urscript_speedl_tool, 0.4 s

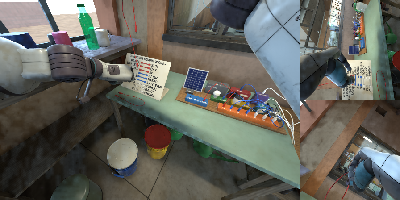R -100 -59 705, 34 69 63, 32 -72 62, 0, tips 23 47 134, 28 63 136, 9 55 80. L -121 279 461, -6 68 73, -97 13 -20, 10, tips 21 -37 153, 23 -80 155, 8 -54 93. Base. Camera 584, 0 66 75, 100 0 0

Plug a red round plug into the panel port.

speedl(in_tool([0.000, 0.000, 0.000, 0.00, 0.00, 0.00]), a=5) # right
rq_move(255) # right
set_thumb([0.000, 0.000, 0.000]) # right
set_index([0.000, 0.000, 0.000]) # right
set_middle([0.000, 0.000, 0.000]) # right
speedl(in_tool([0.099, -0.195, -0.066, 0.26, 0.05, 0.26]), a=5) # left
rq_move(235) # left
set_thumb([0.000, 0.000, 0.000]) # left
set_index([0.000, 0.000, 0.000]) # left
set_middle([0.000, 0.000, 0.000]) # left
set_base([0.000, 0.000, 0.000])
